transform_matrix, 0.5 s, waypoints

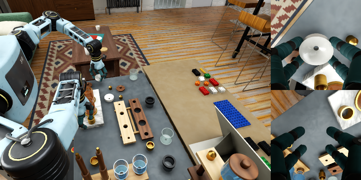R 313 -119 151, 0 0 -100, 50 87 0, 35, tips 19 -26 131, 19 25 131, -19 26 131, -19 -25 131. L 405 299 65, 1 0 -100, 71 -70 0, 42, tips 19 29 131, 19 -29 131, -19 -28 130, -19 28 130. Base. Camera 408 -603 731, 20 72 -67, 97 -25 2
right matrix: -0.868 0.497 0.003 0.313 0.497 0.868 0.001 -0.119 -0.003 0.002 -1.000 0.151; gripper: 0.035; thumb: 0.019 -0.026 0.131; index: 0.019 0.025 0.131; middle: -0.019 0.026 0.131; ring: -0.019 -0.025 0.131
left matrix: 0.701 0.713 0.005 0.405 0.713 -0.701 -0.001 0.299 0.003 0.004 -1.000 0.065; gripper: 0.042; thumb: 0.019 0.029 0.131; index: 0.019 -0.029 0.131; middle: -0.019 -0.028 0.130; ring: -0.019 0.028 0.130
base: 0.000 0.000 0.000

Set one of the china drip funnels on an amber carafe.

right matrix: -0.868 0.497 0.004 0.313 0.497 0.868 0.002 -0.119 -0.002 0.003 -1.000 0.151; thumb: 0.019 -0.025 0.131; index: 0.019 0.026 0.131; ring: -0.019 -0.026 0.131
left matrix: 0.701 0.713 -0.001 0.368 0.713 -0.701 0.000 0.217 -0.001 -0.001 -1.000 0.141; gripper: 0.027; thumb: 0.019 0.021 0.129; index: 0.019 -0.014 0.128; middle: -0.018 -0.016 0.128; ring: -0.019 0.015 0.127
